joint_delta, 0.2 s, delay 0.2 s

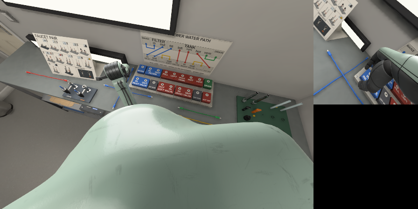R joints -7 16 129 -12 -108 13, 585 40 1050, 2 1 -100, 97 -23 2, 29, tips 19 23 149, 19 89 150, 8 52 89, -13 48 80. Torso joints 684. Base. Camera 86 -20 1641, 38 -14 -91, -34 -94 0

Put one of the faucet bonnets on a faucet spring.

R690469562582475415501t500499500i500500500m500500499r500500500 B500500500
